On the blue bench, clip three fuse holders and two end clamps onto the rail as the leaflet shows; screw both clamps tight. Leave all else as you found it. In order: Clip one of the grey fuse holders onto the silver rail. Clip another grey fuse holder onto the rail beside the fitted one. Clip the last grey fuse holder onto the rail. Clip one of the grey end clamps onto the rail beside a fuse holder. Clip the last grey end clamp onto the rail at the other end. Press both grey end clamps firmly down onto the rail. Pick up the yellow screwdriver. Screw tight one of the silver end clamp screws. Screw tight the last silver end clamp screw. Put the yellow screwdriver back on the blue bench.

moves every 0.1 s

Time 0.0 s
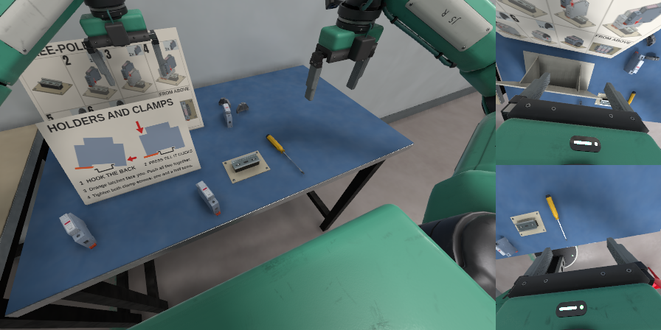C550 R548562358500600500591500541110e626548331 L431560371500600501591500540110e390544297

R499499499 L499499498
R499498499 L500498498
R500494498e499496501 L500495499e502496501
R500489498e500491501 L500490499e502491501
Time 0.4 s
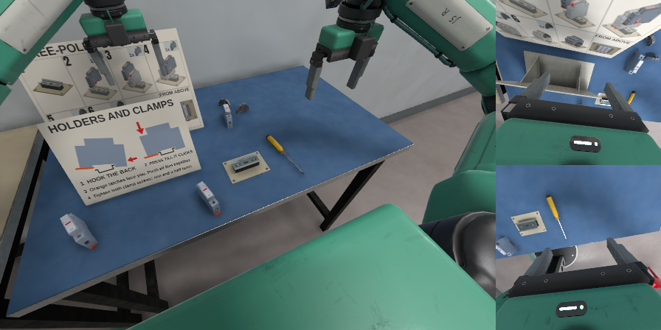C550 R548562358500600500591500541110e625548331 L431560371500600500591500540110e390545296

R500485498e499486501 L500485498e501486501
R499482499e499483501 L500482498e501483501
R499478499e499478501 L499478499e502479501
R499475499e499476501 L499475499e502477501
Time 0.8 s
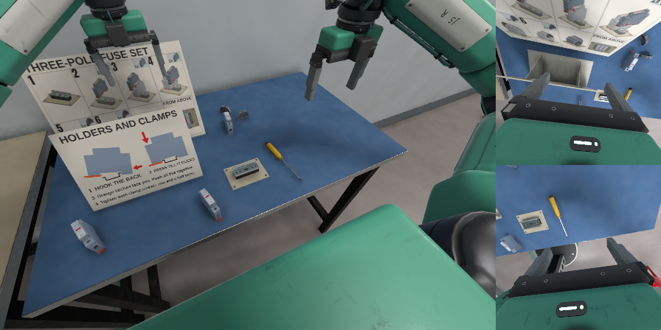C550 R547562358500600500591500541110e626549331 L431560371500600501591500540110e390546297

R500471498e498476502 L500471498e503474501
R500471498e497477502 L500471498e503474501
R499476498e498479502 L499476498e502479501
R499479499e499480501 L499479499e501481501
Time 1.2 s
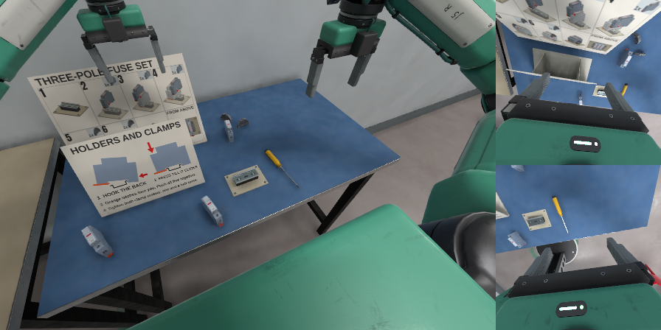C550 R547560358500600500591500541110e625548332 L431558371500600501592500540110e390544297

R499477499e499478501 L499478499e502478501
R500479498e499480501 L500480498e501480501
R500479498e499481501 L500479498e501480501
R500478498e499479501 L499478498e501479501
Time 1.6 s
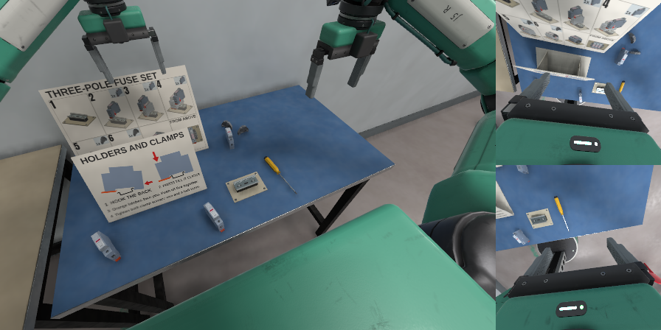C550 R548561358500600500591500541110e625549331 L431558371500600501592500540110e390545297

R499477499e499477501 L499476498e502478501
R499477498e498478501 L499476498e502478501
R499478498e498480502 L500478498e502480501
R499478499e499480501 L500479498e502480501
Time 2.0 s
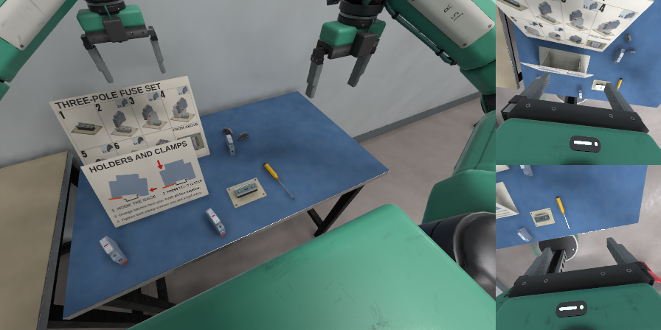C550 R548561357500600500591500541110e625548331 L431558371500600501592500540110e390544297

R500480499e499481501 L500481499e502482501
R500480498e499481501 L499480499e502481501
R499479498e499480501 L499479498e501479501
R499478498e499479501 L499479498e501479501
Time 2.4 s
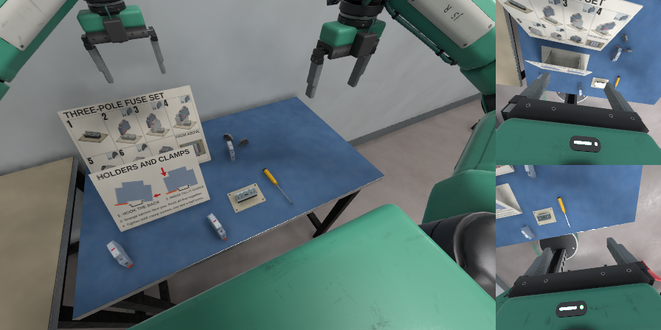C550 R548561357500600500591500541110e625547331 L431558371500600500592500540110e390543296

R499477498e499478501 L500478498e502479501
R500478498e499480501 L500478498e502480501
R500478499e498480502 L500477498e502479501
R499478499e499478501 L499477498e502478501
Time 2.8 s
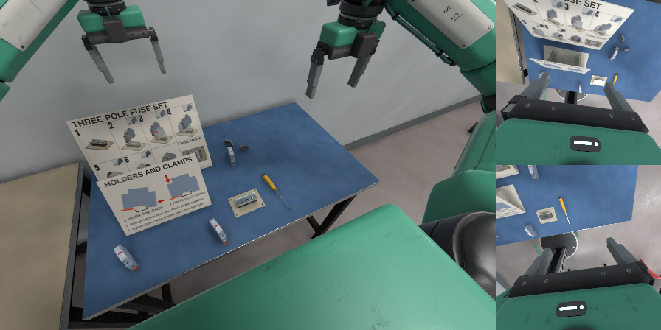C550 R548561357500600500591500541110e625547331 L431558371500600501592500540110e390543296

R499478498e498479501 L499479498e502480501
R499480498e498483502 L499481498e502483501
R499482498e499483502 L499482498e502482501
R500484498e500483500 L500484499e501483501
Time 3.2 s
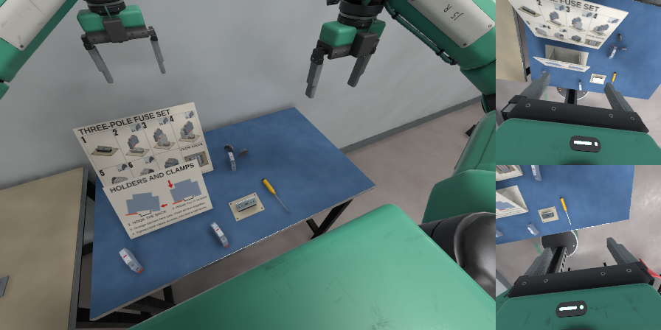C550 R548561357500600500591500541110e625548331 L431558371500600500592500540110e390544296

R500487498e501484500 L500488498e501487501
R499492498e500490500 L500493498e501492501
hold
hold
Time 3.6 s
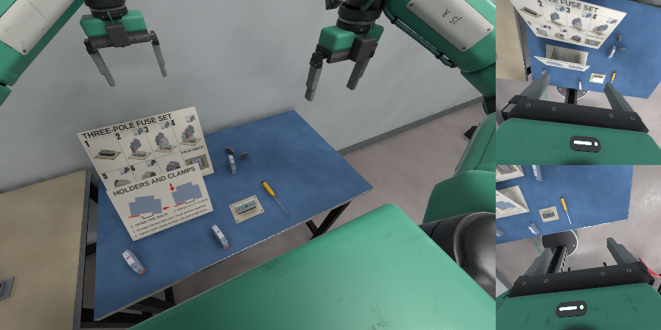C550 R547562357500600500591500541110e626547331 L431560371500600501592500540110e389544296

hold
hold
hold
B501498500
L499498498 B505491500
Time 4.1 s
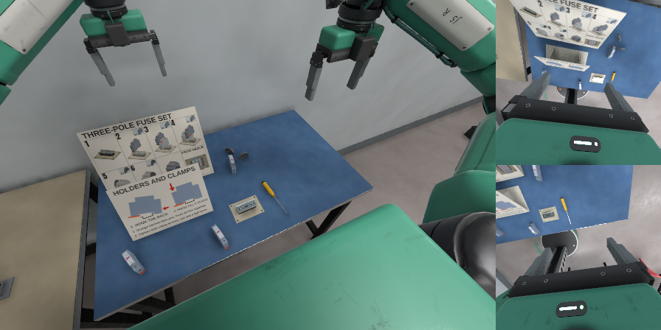C550 R548562357500600500591500541110e626547331 L431560371500600501592500540110e390544296

B511478500
B518465500
B523456500
R505502504 B525451500
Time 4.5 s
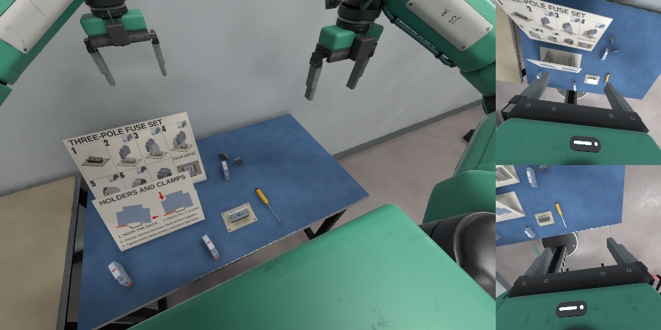C550 R548562358500600500591499541110e626547332 L432560371500600501592499540110e391544297

B525450500
B523454501
B519463500
B514474500
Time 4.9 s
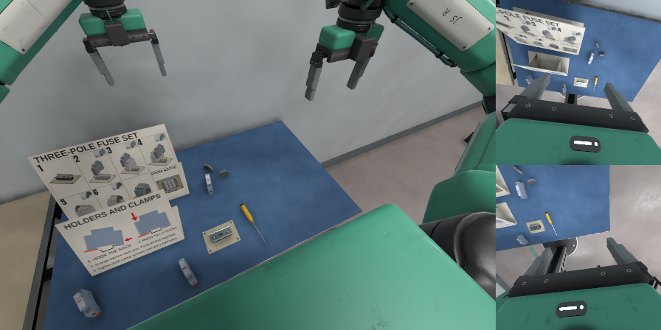C550 R547562357500600500591500541110e624547330 L431560370500600500592500540110e388544295

B507487500
hold
hold
hold
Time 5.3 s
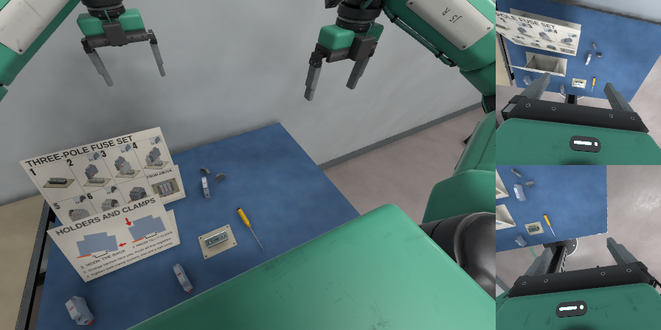C550 R547562357500600500591500541110e625547331 L431559370500600501591500540110e389544296

hold
hold
hold
hold
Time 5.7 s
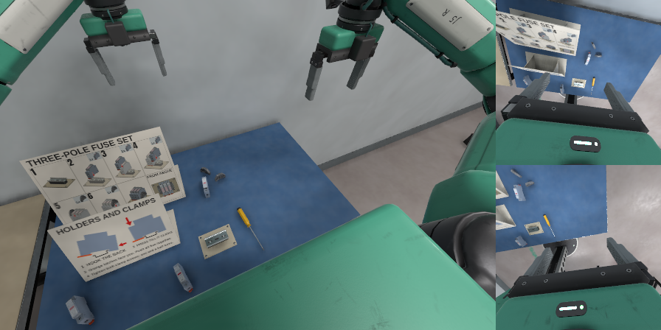C550 R548562358500600500591500541110e625547330 L431560371500600500592500540110e389544296

hold
hold
L501506492500503500488e495500497
L503514485500506500500e485499490
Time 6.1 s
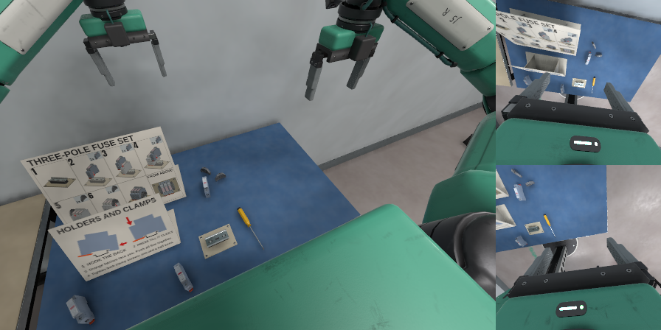C550 R547562357500600500591500541110e626547331 L432561370500600501592500539100e388544296

L504526473500511500500e474496482
L506535462500515500500e468493476
L506542455500517499500e468499475
L507545453499518499500e473515480
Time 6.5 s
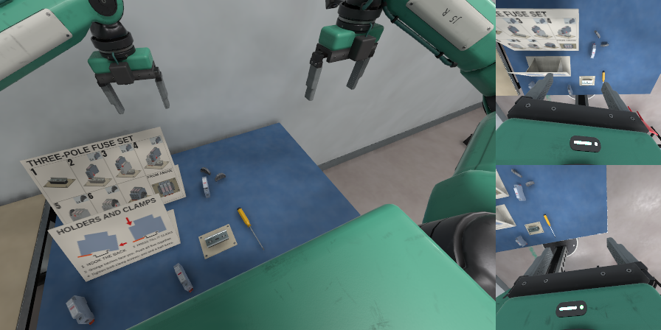C550 R547562357500600500591500541110e626547331 L434573358499600501597500523098e375542286

L508547454499519499500e477526483
L509547455499519500500e480527484
L509547454499519500500e482527484
L509545454500519499500
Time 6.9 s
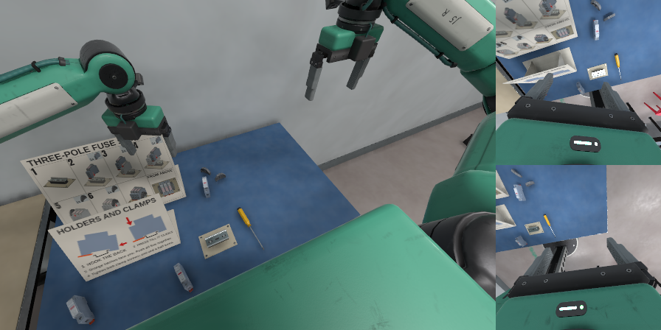C550 R548562358500600500591500541110e626547331 L438596337500600501600500491098e366553278

L508545454499519499500
L508545454499519500500
L509546455500518500500
L509546455500518500500
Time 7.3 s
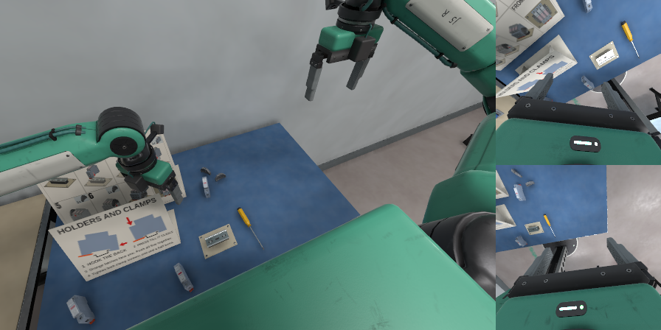C550 R548562358500600500591500541110e626548331 L442616318500600501593500464098e361565272

L508545454499519500500
L508545454499519500500
L508545454499519499500
L508545455500518499500
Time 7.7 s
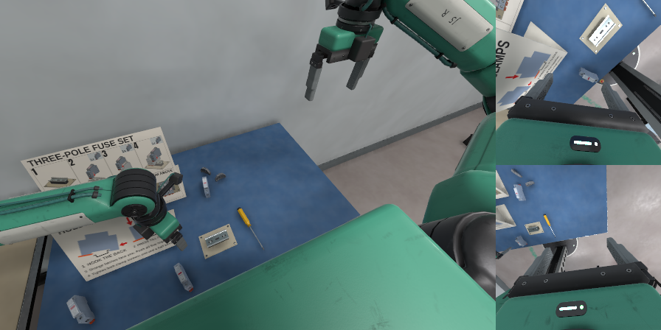C550 R548562358500600500591500541110e626548331 L446637298500600500579500438098e359577266

L508545457500518500500
L507544460500517500500
L505536472500511500500
L502527485500505500500
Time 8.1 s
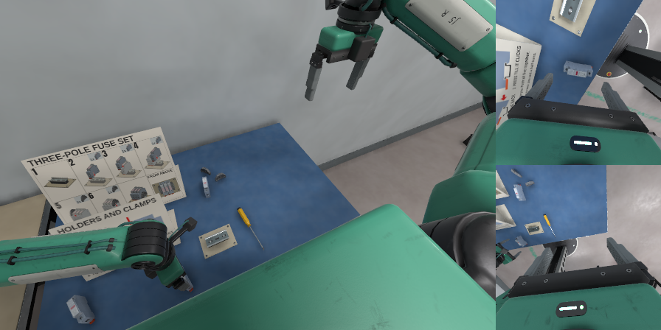C550 R548562358500600500591500541110e626548331 L449655283500600500563500422098e360589262

L501517494
L500509498
hold
L499501499
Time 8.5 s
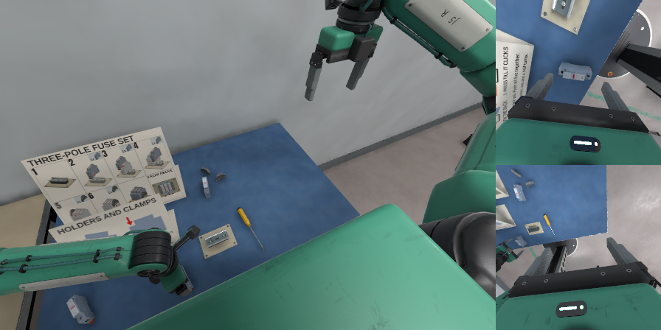C550 R548562358500600500591500541110e626548331 L450660282500600500562500421098e360592260

hold
hold
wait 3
L500498498
hold
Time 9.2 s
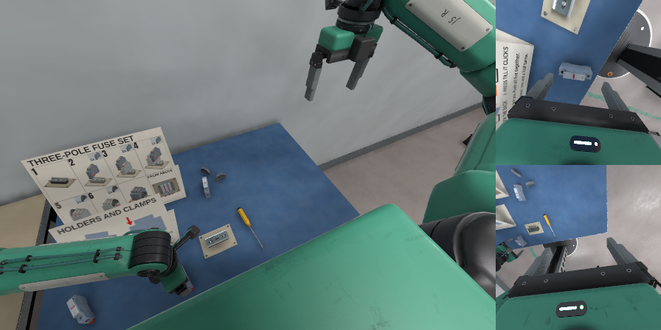C550 R548562358500600500591500541110e626548331 L450660282500600500562500421098e360592260

hold
hold
L498507501
L497515503500499500500
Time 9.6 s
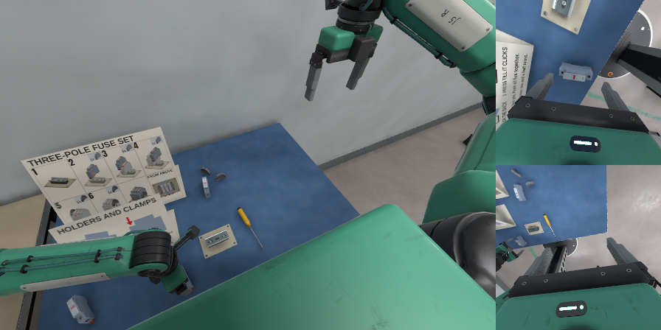C550 R548562358500600500591500541110e626548331 L449663282500600500562500421098e360592260

L497522502
L498525501
L499524500
L500520499
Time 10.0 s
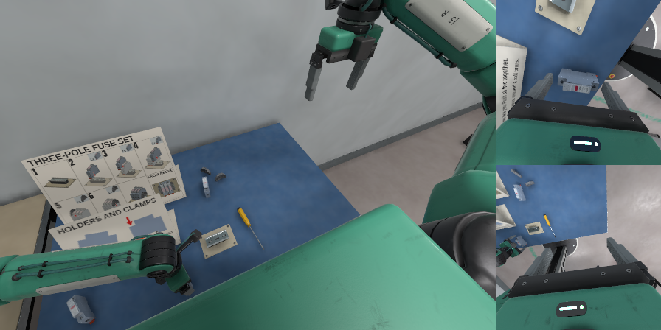C550 R548562358500600500591500541110e626548331 L449673283500600500562500422098e361597258

L500514498
L500509499
L500504499
hold
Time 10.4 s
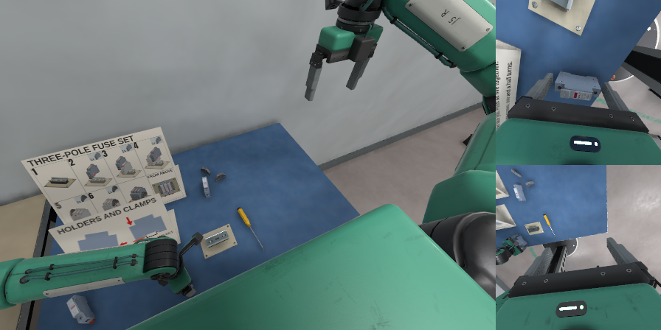C550 R548562358500600500591500541110e626548331 L449676283500600500562500422098e362599258

hold
L499499499500500500460
L499499499500500500460
L499500499500500500460
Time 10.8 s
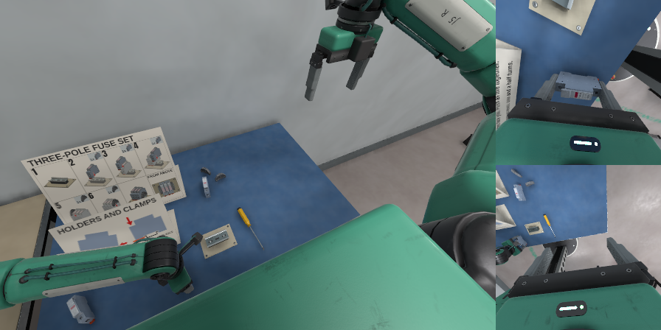C550 R548562358500600500591500541110e626548331 L449676283500600500562500422078e362599257

L500500499500500500490
L500500499500500500490
L500500499500500500490
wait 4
L500494499
L500486500
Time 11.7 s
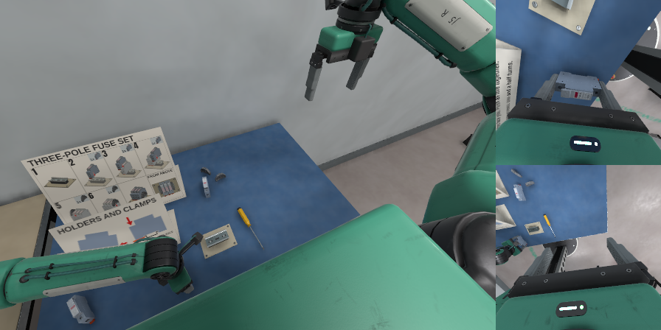C550 R548562358500600500591500541110e626548331 L449676283500600499562500422078e362599258

L503475504500501499500e499486510
L509467510499502499500
L517467522496505498500
L525471532494507496500
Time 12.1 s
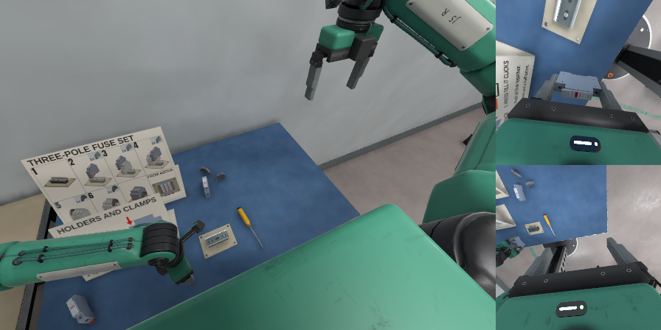C550 R548562358500600500591500541110e626547331 L453663289502600497559497420078e364592265

L529474537494508495500
L529475538494508495500
L528475537494509496500
L527477535494508496500
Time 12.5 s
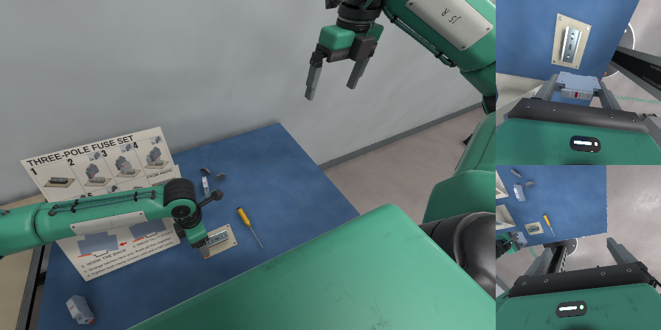C550 R548562358500600500591500541110e626547331 L465652305507599486548485414078e374588280

L521488526496506497500
L513501516498504498500
L506507507
L501506501
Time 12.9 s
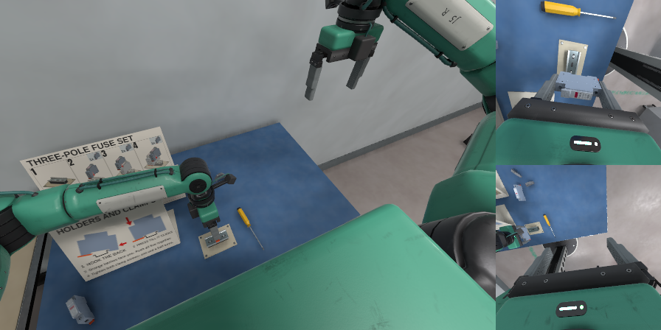C550 R547562358500600500591500541110e625547331 L471650313509598481542479412078e382588286

L499503499500500500500
L499501499
hold
hold
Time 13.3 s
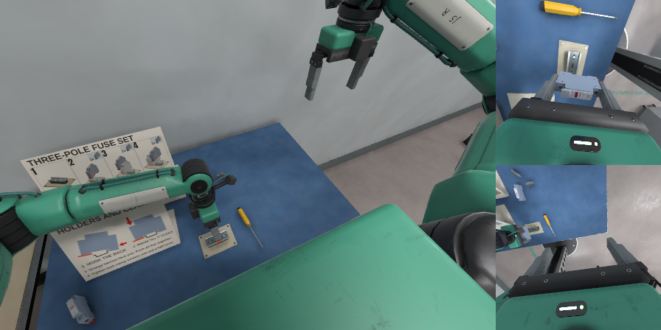C550 R547562358500600500591500541110e625547331 L472652313509598481541479411078e382588286

hold
hold
L499503500
L498508502500501501500
L498518502e505504502
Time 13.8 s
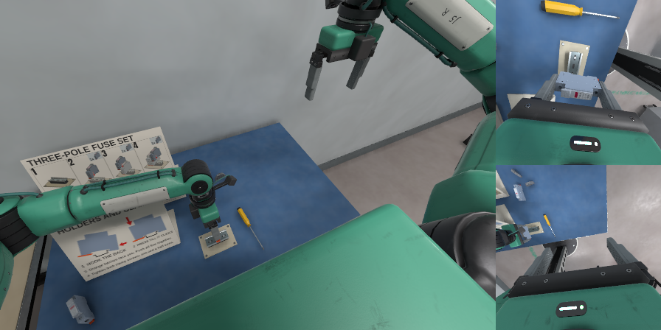C550 R547562358500600500591500541110e626547331 L471654314508598481541479411078e383589286

L499527501
L499530500
L499528499
L499521498
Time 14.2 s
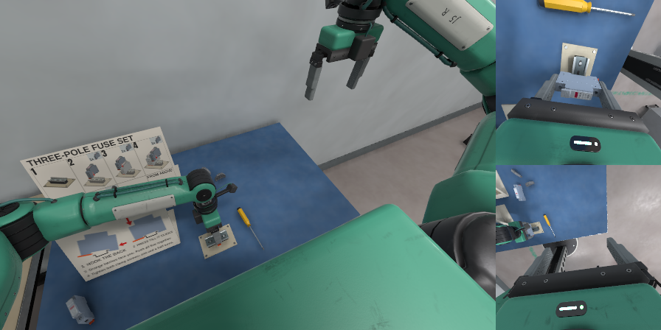C550 R547562358500600500591500541110e625547331 L471666315508598480541479411078e385594285

L500513498
L501506497
L502503495
L502502494
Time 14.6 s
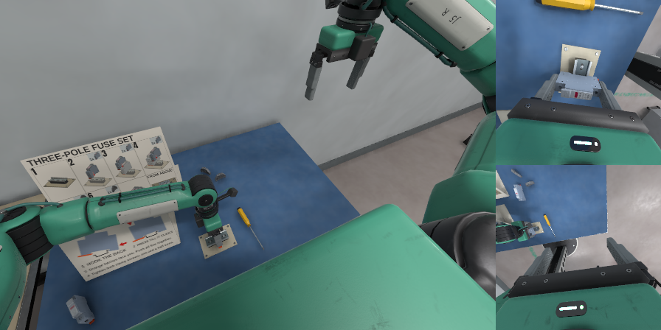C550 R547562358500600500591500541110e625547331 L471670314508598481541480411078e385596285

hold
L501502494503501502500
L501503494506501503500
L501504495509500504500
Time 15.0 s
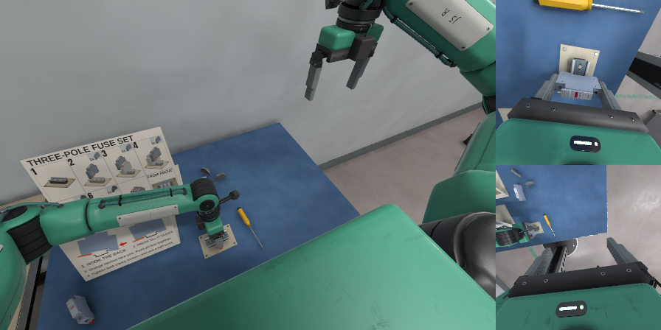C550 R547562358500600500591500541110e625547331 L472670313505599487541486410078e385596285

L500505496509500505500
L500505497508500504500
L499505497506500503500
L499503498
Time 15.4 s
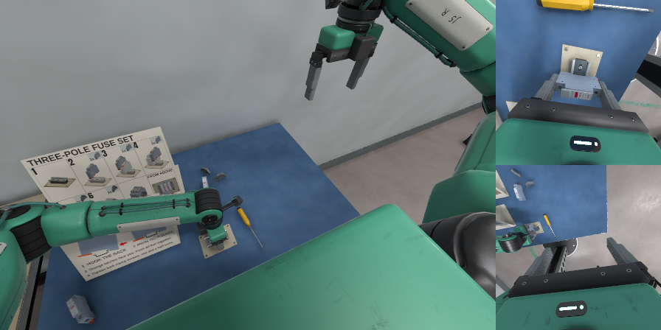C550 R547562358500600500591500541110e625547331 L472670313499600500542501409078e386596286

L499501498
L499499498
L499497499
L499497499500500500500
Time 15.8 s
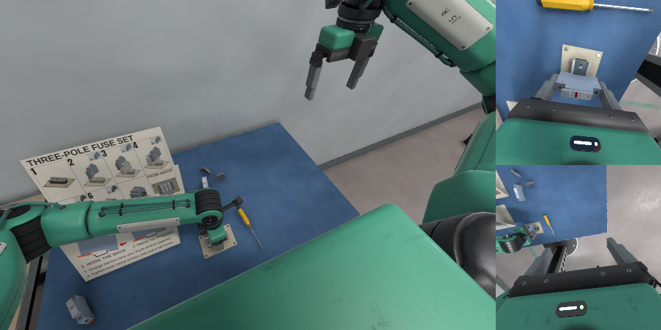C550 R547562358500600500591500541110e625547331 L472670313499600500542500409078e386595286

hold
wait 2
L499498499
L499499499500500500515
hold
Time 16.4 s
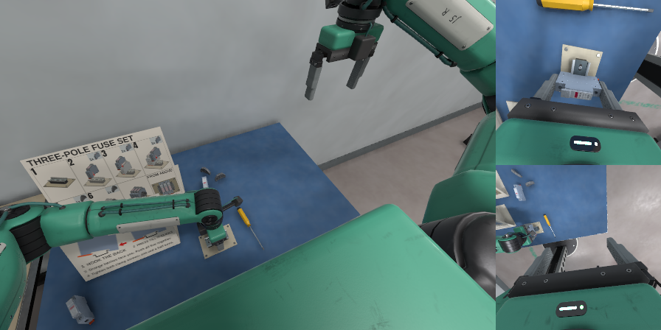C550 R547562358500600500591500541110e625547331 L472670313499600499542500409090e386596286

L499500498
hold
L499499499
L500493499
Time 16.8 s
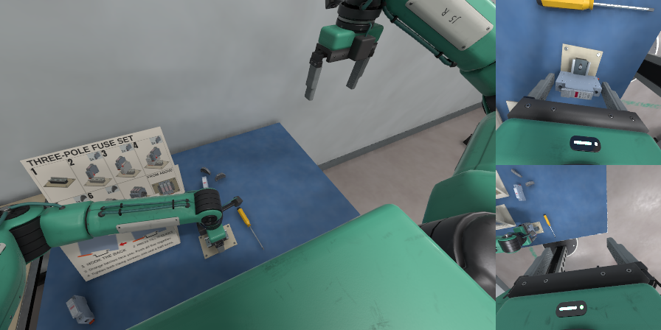C550 R547562358500600500591500541110e625547331 L472670313499600499542500409093e386596286

L500486499e499490504
L498475498
L494468496500499500505
L478473486500497500500
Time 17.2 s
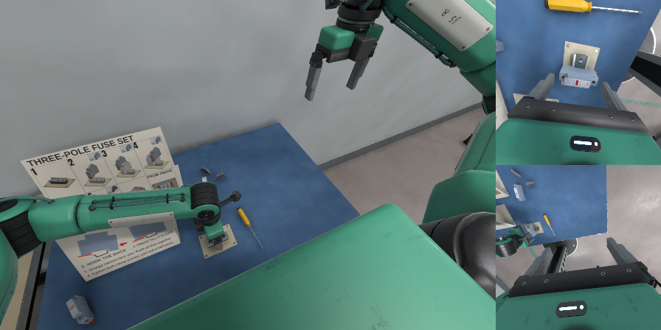C550 R547562358500600500591500541110e625547331 L471661312499600499542500409097e383590286

L461484476500495500500
L451492471500493500500
L448497469500493500500
L449499469500493500500e458490453
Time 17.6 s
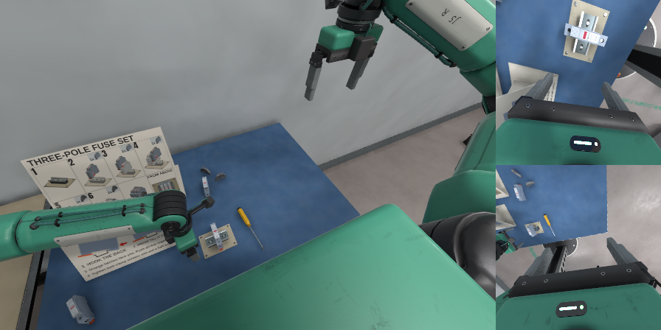C550 R547562358500600500591500541110e626547331 L452656301499600500550500413098e366586271

L449500469500493500500e460486449
L448499469500493500500
L449499468499493500500
L449500468499493500500
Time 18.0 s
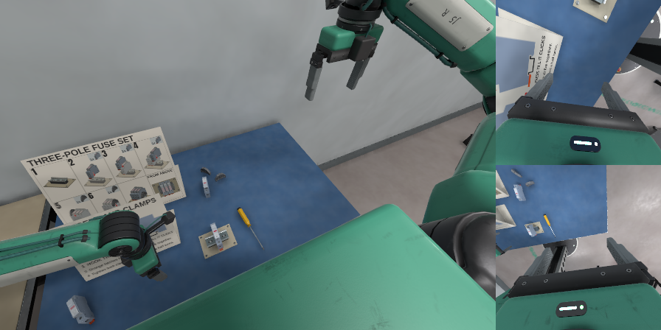C550 R548562358500600500591500541110e626547331 L430656288500600500559500419098e349580246

L448500469500493500500
L448499469500493500500
L449499469500493500500
L450499470500493500500
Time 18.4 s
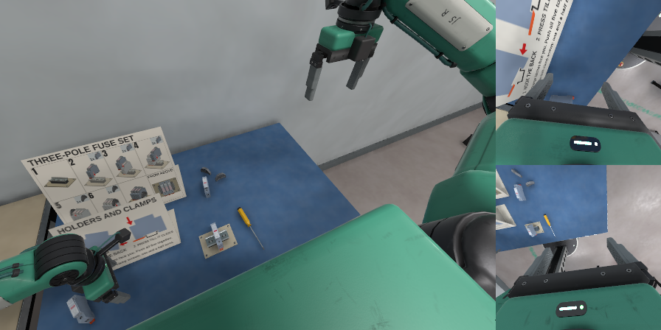C550 R548562358500600500591500541110e626547331 L407656275500600500567500426098e342573216

L449499470500493500500
L449500470500493500500
L453503472500493500500
L467509480500495501500
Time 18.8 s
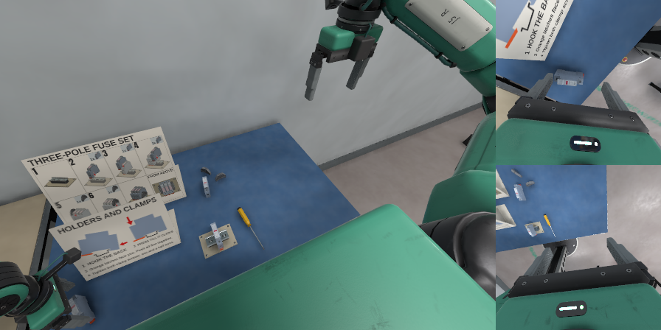C550 R548562358500600500591500541110e626548332 L386657263501600500575499433098e343565189

L482514488
L493512496
L498508499
hold
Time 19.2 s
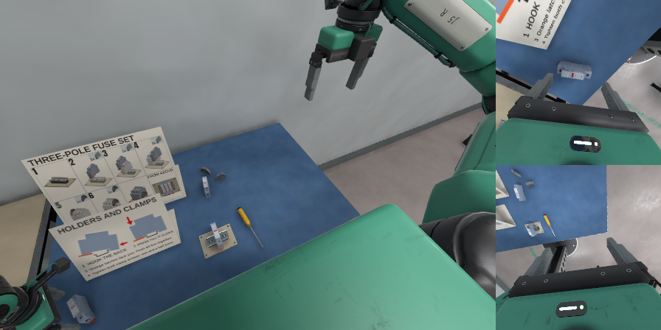C550 R547562358500600500591500541110e626547332 L381662260500600500576500435098e344564186

L501501499
hold
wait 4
L501499499
hold
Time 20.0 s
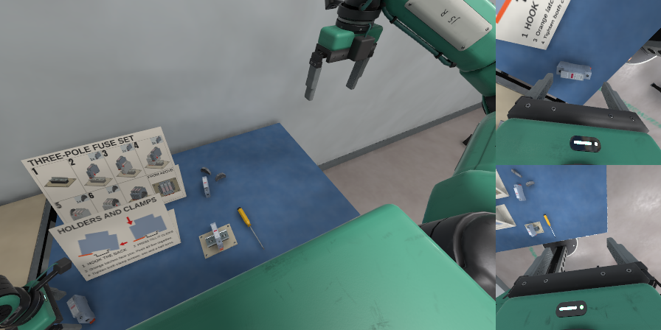C550 R548562358500600500591500541110e626547332 L381662260500600500576500435098e344565186

hold
L498508503
L495518506e496504514
L496526504
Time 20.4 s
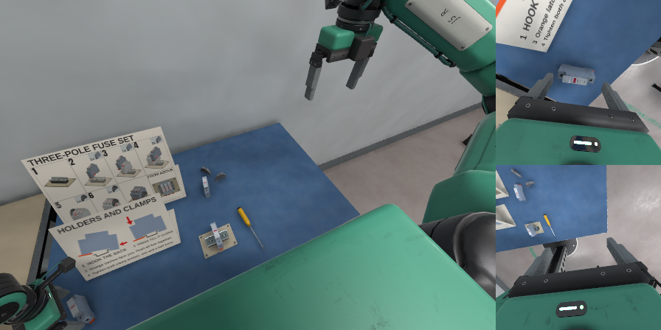C550 R547562358500600500591500541110e626547332 L380666262500600500576500435098e343566189

L498528502
L500522499
L500513499
L500505499
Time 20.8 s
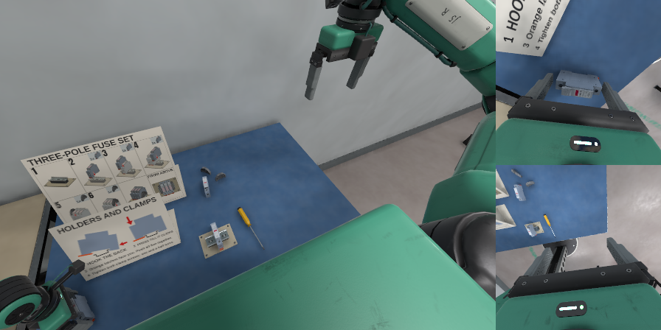C550 R548562358500600500591500541110e626547332 L379676262500600500576500435098e342569194

L501501499
hold
L501500499500500500460
L500500499500500500460
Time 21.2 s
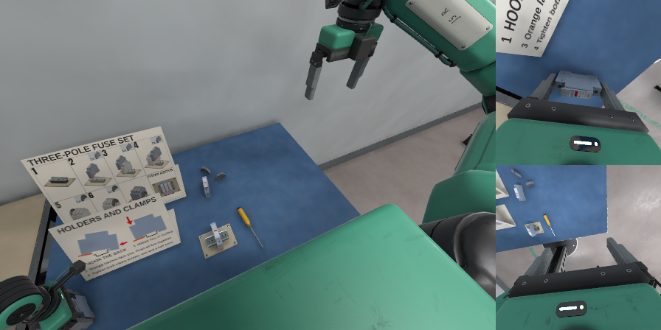C550 R548562358500600500591500541110e626547332 L379676262500600500576500435078e342569194

L500499499500500500460
L500499499500500500490
L501499499500500500490
L501499500500500500490
hold
L500499499
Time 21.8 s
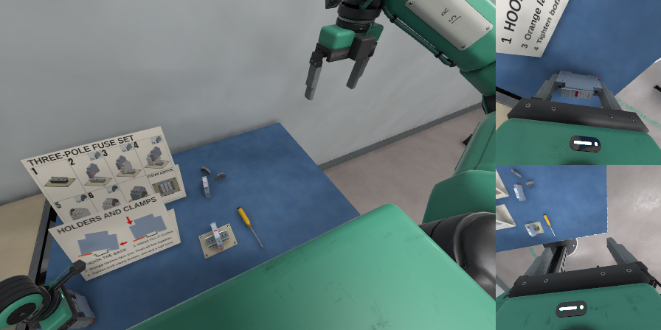C550 R548562358500600500591500541110e626547332 L379676262500600500576500435078e342569194

hold
hold
hold
L500493500
L502486500
